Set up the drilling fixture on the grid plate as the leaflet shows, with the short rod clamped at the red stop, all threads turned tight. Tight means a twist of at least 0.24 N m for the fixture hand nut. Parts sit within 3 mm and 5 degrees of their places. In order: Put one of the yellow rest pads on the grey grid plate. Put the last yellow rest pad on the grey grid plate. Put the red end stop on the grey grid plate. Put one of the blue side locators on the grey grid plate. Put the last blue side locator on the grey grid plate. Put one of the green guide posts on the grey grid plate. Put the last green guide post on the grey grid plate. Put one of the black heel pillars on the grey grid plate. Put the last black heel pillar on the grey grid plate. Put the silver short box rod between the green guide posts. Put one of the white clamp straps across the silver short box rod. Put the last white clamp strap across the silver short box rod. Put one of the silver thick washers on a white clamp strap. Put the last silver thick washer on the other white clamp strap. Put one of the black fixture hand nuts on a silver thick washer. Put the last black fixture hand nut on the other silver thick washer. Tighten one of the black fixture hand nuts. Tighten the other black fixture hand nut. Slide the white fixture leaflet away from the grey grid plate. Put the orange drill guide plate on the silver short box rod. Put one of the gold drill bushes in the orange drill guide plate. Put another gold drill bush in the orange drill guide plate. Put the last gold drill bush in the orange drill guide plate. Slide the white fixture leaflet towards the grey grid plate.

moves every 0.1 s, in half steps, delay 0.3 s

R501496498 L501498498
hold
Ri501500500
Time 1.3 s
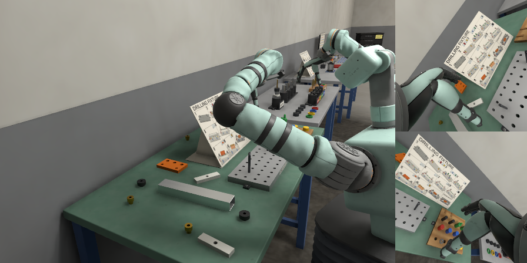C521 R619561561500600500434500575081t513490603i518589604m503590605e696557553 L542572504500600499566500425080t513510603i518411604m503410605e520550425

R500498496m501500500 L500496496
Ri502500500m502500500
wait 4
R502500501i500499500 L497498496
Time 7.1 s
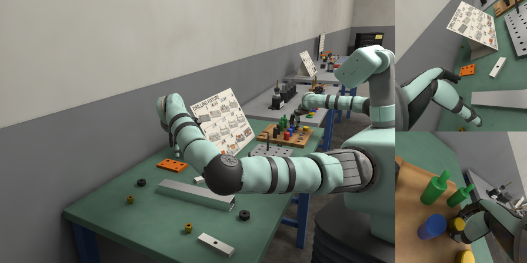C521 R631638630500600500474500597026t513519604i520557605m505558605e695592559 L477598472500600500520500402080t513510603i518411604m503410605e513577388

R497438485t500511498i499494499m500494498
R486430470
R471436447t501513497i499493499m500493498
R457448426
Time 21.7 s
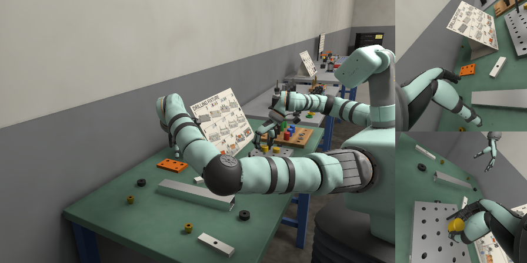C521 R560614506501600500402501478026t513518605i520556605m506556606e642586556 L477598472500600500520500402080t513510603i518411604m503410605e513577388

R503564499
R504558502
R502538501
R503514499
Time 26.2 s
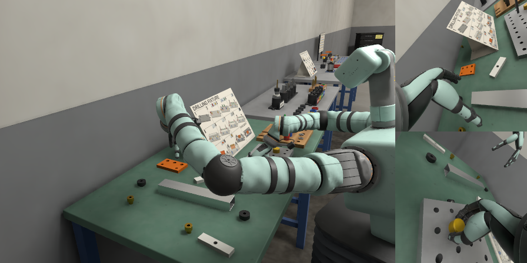C521 R555636499500600500403500475032t513515605i520559605m505559605e635602551 L477598472500600500520500402080t513510603i518411604m503410605e513577388

R504398505
R510394512500498500500
R518400525
R531418548e534462518
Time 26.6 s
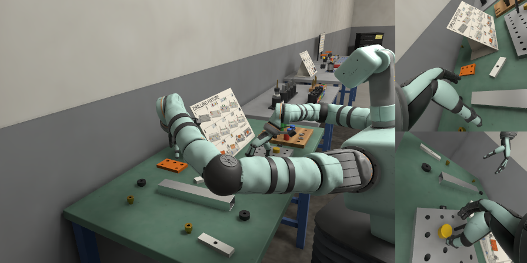C521 R555624500500600500403500475051t512507605i520570606m505571605e634593552 L477598472500600500520500402080t513510603i518411604m503410605e514577388

R544440568t500501500e552484525
R550470582
R553494589
R555512589
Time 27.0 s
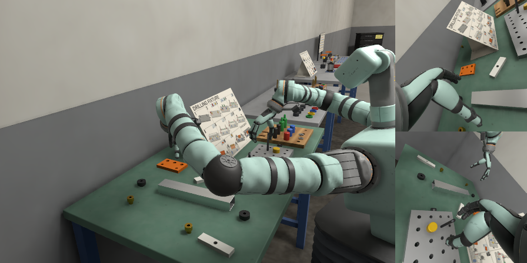C521 R560602508500600500403500474053t512507605i520571605m505571605e638580554 L477598471500600500520500402080t513510603i518411604m503410605e513577388

R556522588
R554526587
R553524589
R553524589
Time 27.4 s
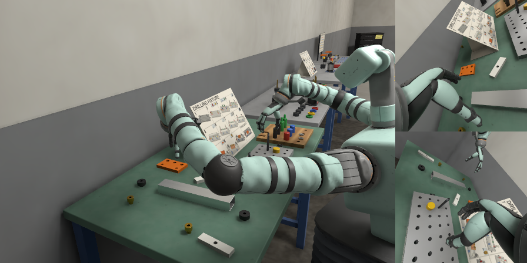C521 R571602527500600499403499474052t512507605i520571605m505571605e655582560 L477598472500600500520500402080t513510603i518411604m503410605e514577388

R554524587
R554524587
R554522587
R552522586
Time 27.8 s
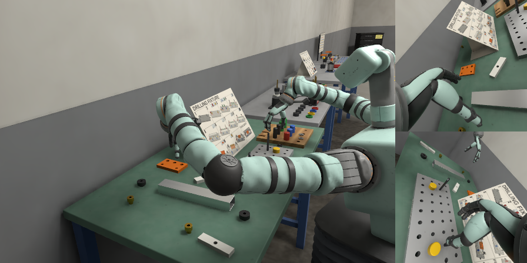C521 R582608547500600500403500474052t512507605i520571605m505571605e671588563 L477598472500600500520500402080t513510603i518411604m503410605e514577388

R552524586
R552524586
R553524584
R551528580
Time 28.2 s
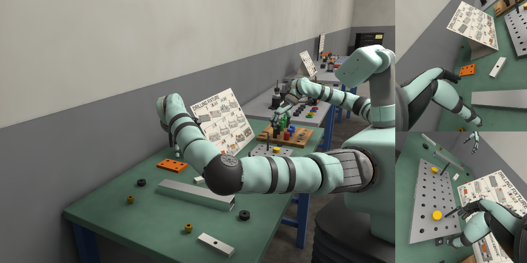C521 R594613566500600499403500474052t512507605i520571605m505571605e683591562 L477598472500600500520500402080t513510603i518411604m503410605e513577388

R547528574
R534530556
R521528533
R510516514
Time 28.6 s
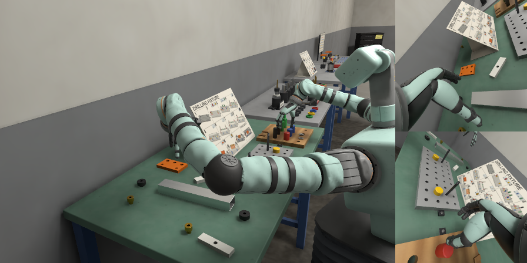C521 R605620585500600499403499474052t512507605i520571605m505571605e689594561 L477598472500600500520500402080t513510603i518411604m503410605e513577388

hold
hold
hold
R503496499
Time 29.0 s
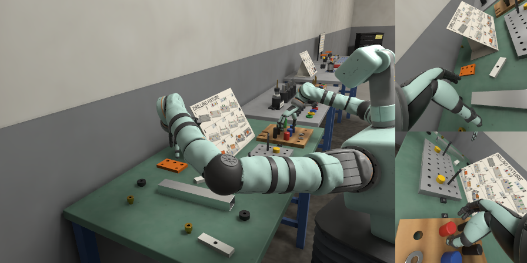C521 R609625592500600499403500474052t512507605i520571605m505571605e690596560 L477598472500600500520500402080t513510603i518411604m503410605e513577388

hold
R501504498t500504500i500495500m500495500
R499518497
R499526497m500495500
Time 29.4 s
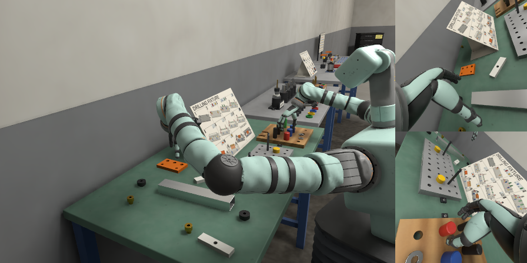C521 R609625592500600500403500474052t512507605i520571605m505571605e690596560 L477598472500600500520500402080t513510603i518411604m503410605e514577388

R501526498t500504500i500495500m500495500
R503522499t500504500i500495500m500495500
R503516499t500504500i500495500m500495500
R501508498t500504500i500494500m500495500
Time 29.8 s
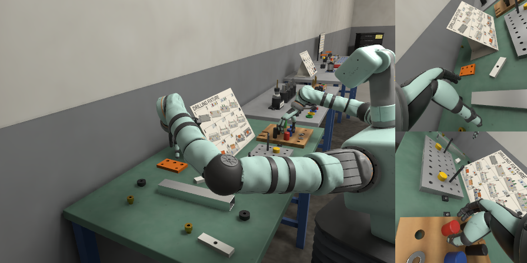C521 R609629592500600500403500474043t513511605i520567605m505566605e690598560 L477598472500600500520500402080t513510603i518411604m503410605e513577388

R501500498502500501500t500505500i500494500m500495500
Rt500505500i500494500m500495500
Rt500505500i499494500m500495500
Rt500505500i499500500m500495500
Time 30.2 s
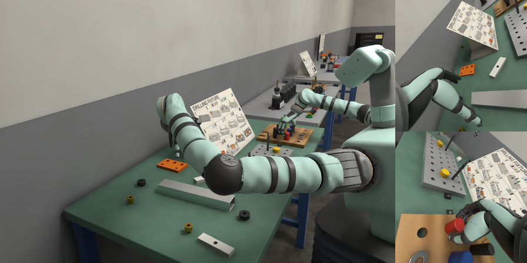C521 R609633592500600500403500474032t513516605i520560606m505560605e690600560 L477598472500600500520500402080t513510603i518411604m503410605e514577388

Rt500502499i499498499m500499499
Rt500507498i499495498m500497498
Rt501512497i499492498m500495497
Rt501510498i500494499
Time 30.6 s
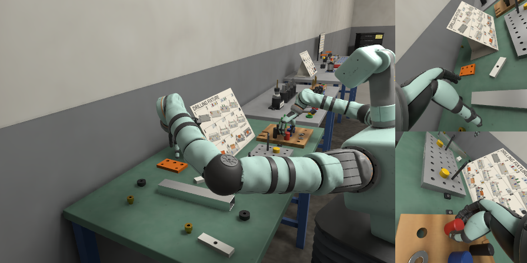C521 R609633592500600500403500474025t513519605i520557606m505556606e690600560 L477598472500600500520500402080t513510603i518411604m503410605e513577388

Rm500495499
Rt501510498
R501492498
R501480498i499494498m500495498
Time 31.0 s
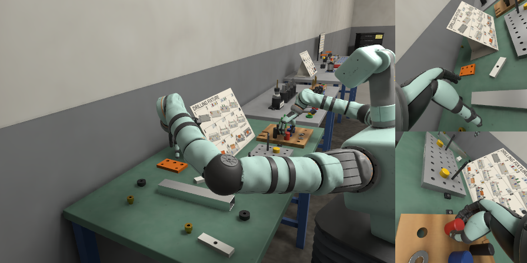C521 R609633592500600500403500474024t513520604i520556605m505556605e690600560 L477598472500600500520500402080t513510603i518411604m503410605e514577388

R504462497t500511497
R498446490500502500500
R490436477500506500500t501513497i499494499m500494498
R477440454500510500500t501514497
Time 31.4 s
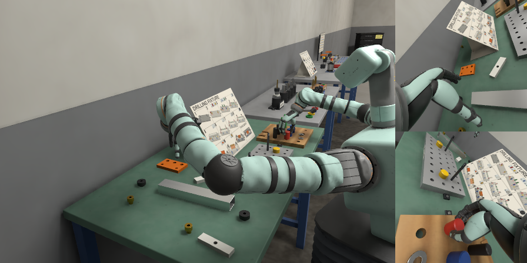C521 R609630592500600500403500474023t513520605i521555605m505556605e690599560 L477598472500600500520500402080t513510603i518411604m503410605e514577388

R462452430500512500500
R453466417499514502500i498493498
R450476411499514502500t502513497
R451484409500512500500
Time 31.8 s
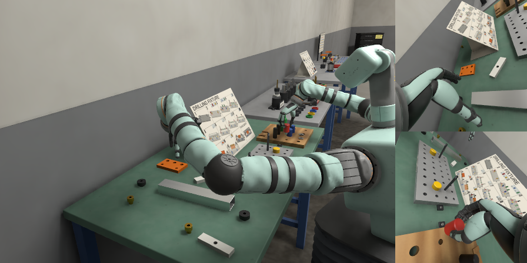C521 R606620587500600501402500479023t512520604i521555606m506556605e690594561 L477598472500600500520500402080t513510603i518411604m503410605e514577388

R451488409500512500500
R449490408499512502500
R449490408499510502500e444504507
R451490407497510501500
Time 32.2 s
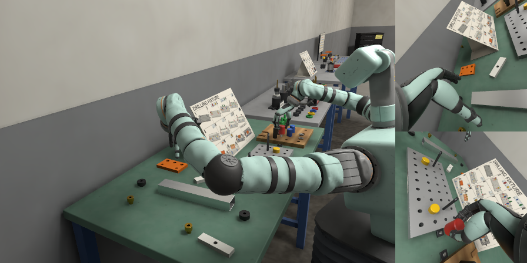C521 R593615565501600501400501490023t513521604i520555606m506556605e687590561 L477598472500600500520500402080t513510603i518411604m503410605e513577388

R451490409497512501500
R451488409499512502500
R451490409499510502500
R451490409500510500500
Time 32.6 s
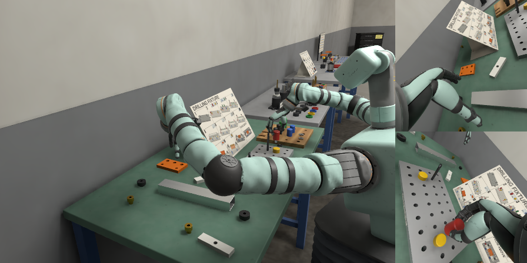C521 R582613545500600500400500499023t513520605i520555606m506556605e676590563 L477598472500600500520500402080t513510603i518411604m503410605e513577388

R451490409500510500500
R451490409499510502500
R451492409499512502500
R452498410499512502500e409486457
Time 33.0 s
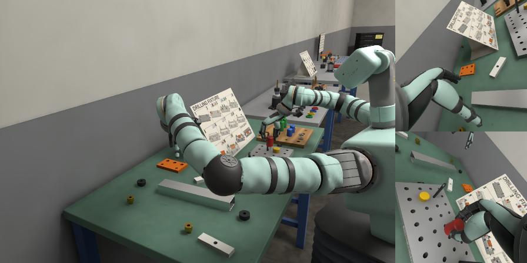C521 R570612525501600501400501507023t513520605i520555606m506556605e658585561 L477598472500600500520500402080t513510603i518411604m503410605e513577388

R454506411499512502500e411492449
R457520419499514502500e420500449
R464540431499514502500
R476552451499510502500
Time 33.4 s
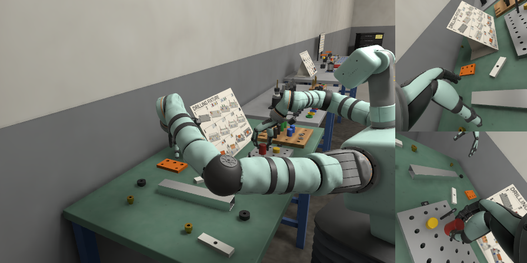C521 R558612505501600500401501516023t513520605i520555606m506556605e637580554 L477598472500600500520500402080t513510603i518411604m503410605e513577388

R490550477499506502500
R499536493499504502500
hold
hold
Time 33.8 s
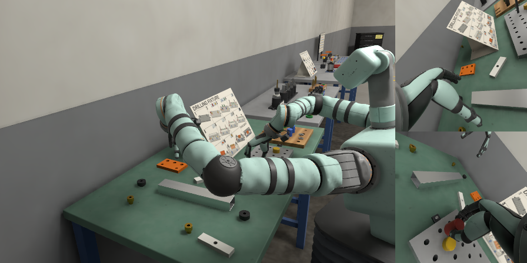C521 R550622492501600500403500525023t513520605i520555606m506556605e622581543 L477598471500600500520500402080t513510603i518411604m503410605e513577388

R503496499
hold
hold
R503500499t500513497i500493498
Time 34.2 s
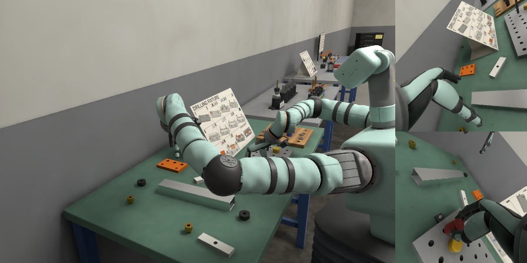C521 R550626491500600500403500526023t513520605i520555606m506556605e621584543 L477598472500600500520500402080t513510603i518411604m503410605e513577388

R502502501
R502504501
R503504499
R503504499
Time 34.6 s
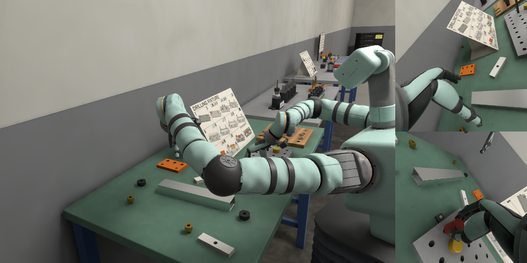C521 R550627491500600500403500526023t513520605i521555606m506556605e621585543 L477598472500600500520500402080t513510603i518411604m503410605e513577388

R503504499
hold
hold
hold
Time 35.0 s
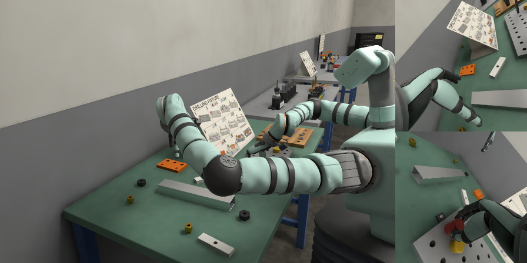C521 R550628491500600500403500526023t512520604i521555605m506556605e621586543 L477598472500600500520500402080t513510603i518411604m503410605e513577388

R503504499
R503512499
R503512499t502513496m499493497
R504506500
hold
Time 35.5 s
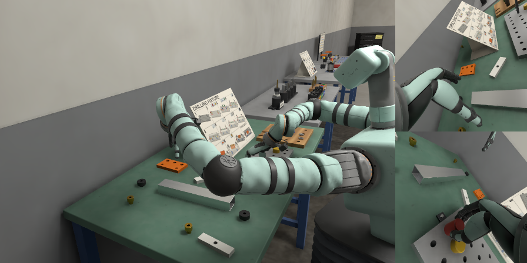C521 R550630491500600500403500526023t512520604i521555605m506556605e621587542 L477598472500600500520500402080t513510603i518411604m503410605e513577388

R503498499
hold
hold
Rt502510498i499496499m500496499
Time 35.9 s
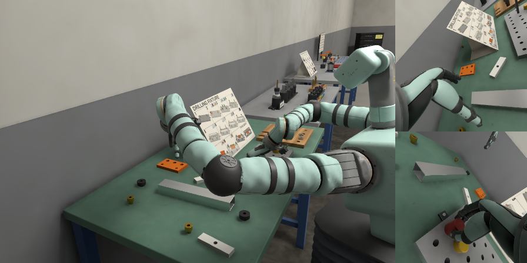C521 R550632491500600500403500526022t512520604i521555605m505556605e621588543 L477598472500600500520500402080t513510603i518411604m503410605e513577388

Rt501503500i500498500m500499500
R503496499t500499500i500501500m500501500
Rt500499500i500501500m500501500
R503494499t500498500i500502500m500502500
R504488500t500498500i500503500m500502500
R504466502t500495500i500507500m500506500
R505442503t500490500i499513500m500511500
R512422515500496500500i499512500m500511500
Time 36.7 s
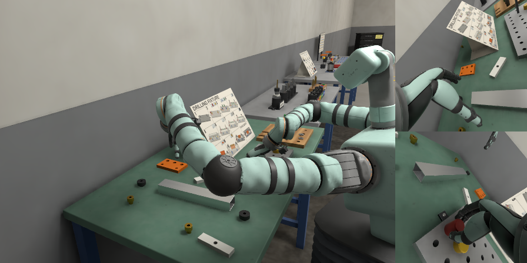C521 R550631491500600500403500526027t512518604i521557606m505558605e621588542 L477598472500600500520500402080t513510603i518411604m503410605e513577388

R523412534500492500500
R536426557500492500500
R547448574500492500500
R554470587500492500500m501501500e580516551
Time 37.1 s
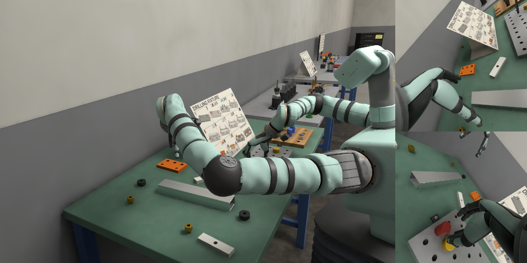C521 R551618494500600500403500524047t512509604i520569606m505569605e623581544 L477598471500600500520500402080t513510603i518411604m503410605e513577388

R556488592501492498500
R556500592501492498500
R556504592501494498500
R556506592501494498500
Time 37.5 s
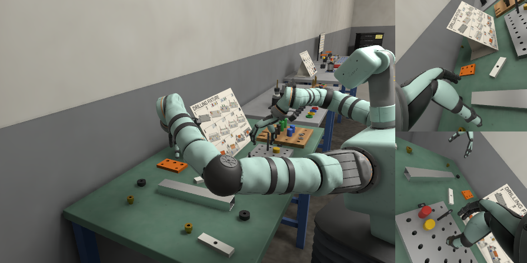C521 R561608511499600500402499518051t512508604i520571606m505571605e638578554 L477598472500600500520500402080t513510603i518411604m503410605e513577388

R556506592500494500500
R557504590500494500500
R557504590501494498500
R556506592501494498500
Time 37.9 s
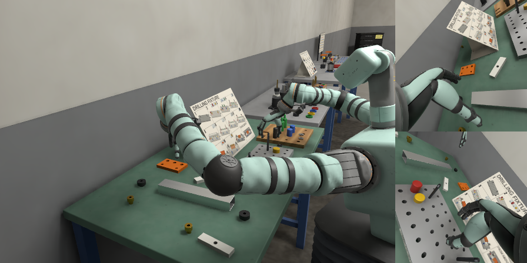C521 R573610531499600500401499512051t512507604i520571606m506571605e658583561 L477598472500600500520500402080t513510603i518411604m503410605e513577388

R556506592500494500500
R556504592500494500500
R554504591501494498500e544516494
R555504589501492498500
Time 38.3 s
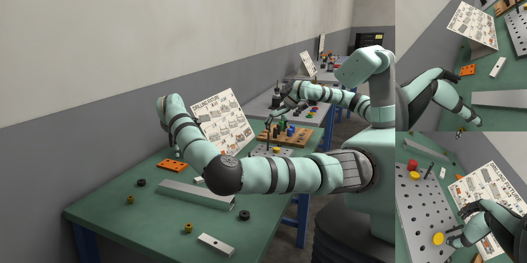C521 R585611552500600500400500507051t512507604i520571606m506571605e677586563 L477598472500600500520500402080t513510603i518411604m503410605e513577388

R555504589501492498500
R555506589500494500500
R555504589502494501500
R555504589503492499500
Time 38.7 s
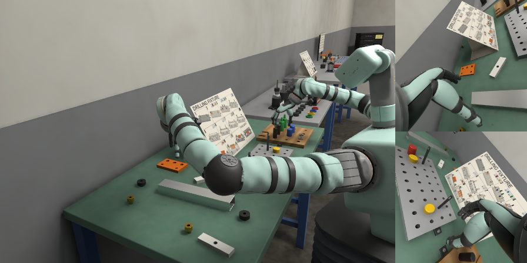C521 R597613572500600500400500502051t512507604i520571606m506571605e689589561 L477598472500600500520500402080t513510603i518411604m503410605e513577388

R555506589501492498500
R555508589501492498500
R553512589503492499500
R549518584503492499500
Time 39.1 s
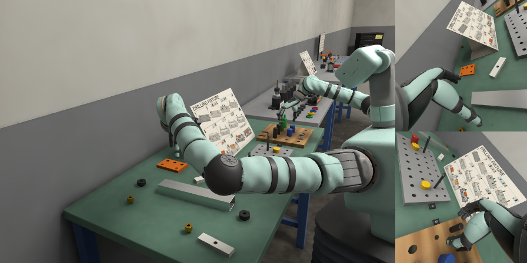C521 R609614593499600500400499496051t512507604i520571606m506571605e693590560 L477598472500600500520500402080t513510603i518411604m503410605e513577388

R544526575501492498500
R530534550
R517536524503498499500
R509520509
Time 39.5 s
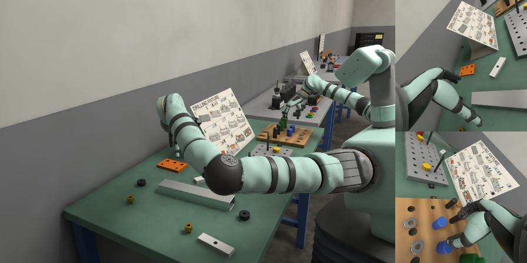C521 R620618612499600499401499489051t512507604i520571606m506571605e688592561 L477598472500600500520500402080t513510603i518411604m503410605e513577388

hold
hold
hold
R499498497
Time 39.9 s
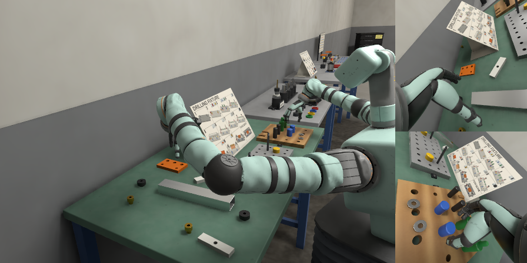C521 R624625618499600500401499487051t512507604i520571606m506571605e683594562 L477598472500600500520500402080t513510603i518411604m503410605e513577388

hold
R499498497
hold
R499496497
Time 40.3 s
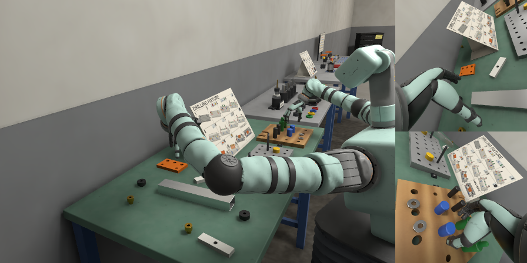C521 R624625618500600500401500488051t512507604i520571606m506571605e683594562 L477598472500600500520500402080t513510603i518411604m503410605e513577388

hold
hold
hold
R504512497t501506500i500495500m500495500
R504526497501500498500
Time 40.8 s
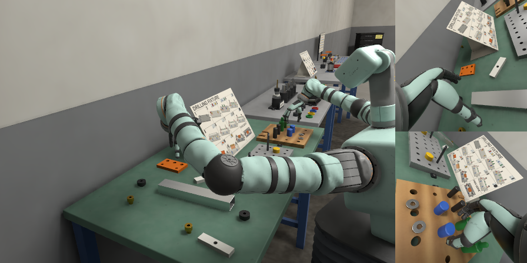C521 R623625618500600500401500488051t512507604i520571606m506571605e683594562 L477598472500600500520500402080t513510603i518411604m503410605e513577388

R504528497m500495500
R502524496t500504500i500495500m500495500
R502518496t500504500i500495500m500495500
R501510498t500504500i500494500m500495500
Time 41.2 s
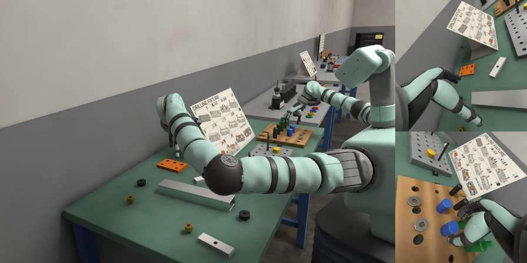C521 R623629618500600500401500488043t513512604i520567606m506567605e683596562 L477598472500600500520500402080t513510603i518411604m503410605e513577388

R501504498t500504500i500494500m500495500
R502500496t500504500i500494500m500495500
R502498496t500504500i500494500m500495500
Rt500504500i500494500m500495500
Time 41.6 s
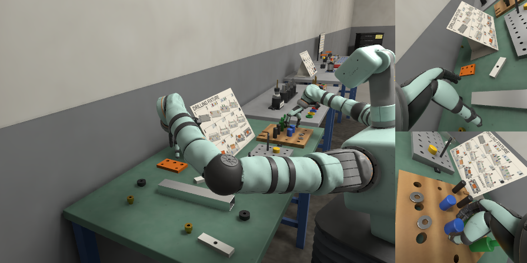C521 R623633618500600500401500487033t513516604i520561606m506561605e683598561 L477598472500600500520500402080t513510603i518411604m503410605e513577388

Rt500504500i500499500m500495500
Rt500503499i499497499m500499499
Rt500508498i499495498m499497498
Rt501513497i499492498m499495498
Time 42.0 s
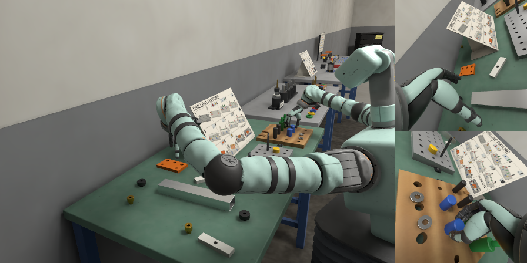C521 R623633618500600500401500487024t513519605i521555606m506556606e683598561 L477598472500600500520500402080t513510603i518411604m503410605e513577388

Rt501513497m500494498
Rt501514497i499492498m500494498
R501494498m500494498
R502486496
R502470496
R500452496
R496436487
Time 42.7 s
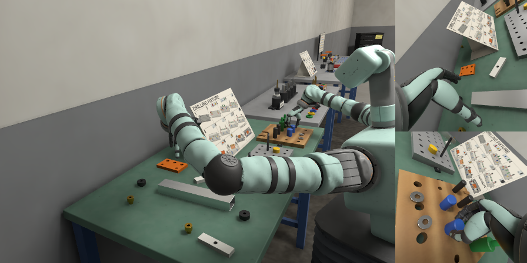C521 R623633618500600500401500488022t513521604i521554606m505555605e683598561 L477598472500600500520500402080t513510603i518411604m503410605e513577388

R491428473500502500500
R480436447500504500500
R469454421499504502500
R463474406499504502500
